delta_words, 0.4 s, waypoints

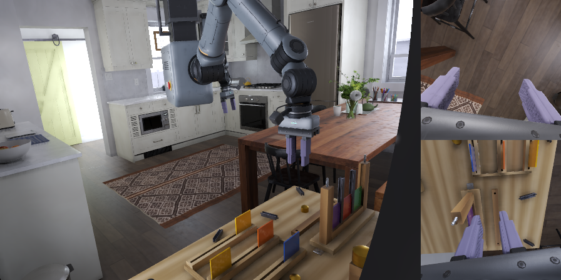R 220 271 729, 0 100 0, -73 0 68, 28. L 105 301 1832, 12 99 -6, -58 2 -81, 94. Base. Camera 520, -2 26 96, 100 8 0

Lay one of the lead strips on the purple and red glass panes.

R left 162 down 2 away 23 ccw 7 B500500500
